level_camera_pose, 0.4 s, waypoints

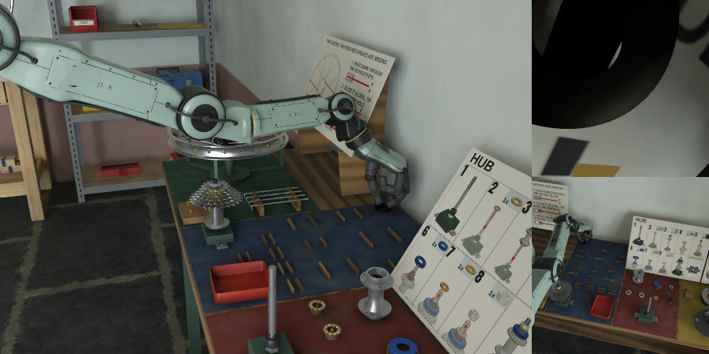R 292 556 1200, 1 100 -2, 98 -2 -18, 7, tips 19 44 148, 30 70 150, 8 70 150, -13 49 76. Base. Camera 586, 0 38 92, 100 1 0
R573639550501600498598498482007t500500500i500500500m500500500r500500500 B500500500

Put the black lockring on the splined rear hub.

R572638550501600500598499482044t500479500i501518500m500519500r500500504
